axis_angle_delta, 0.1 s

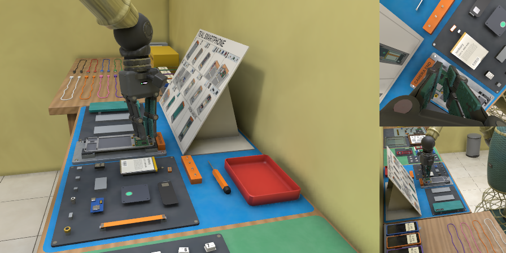R 701 29 59, 5 -14 -99, -96 -28 -1, 14. Camera 603 -649 359, 28 88 -39, 96 -29 2

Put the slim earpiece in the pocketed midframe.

position: 0.8 -1.4 0.0; rotation: 0.00 0.00 1.00 24.0
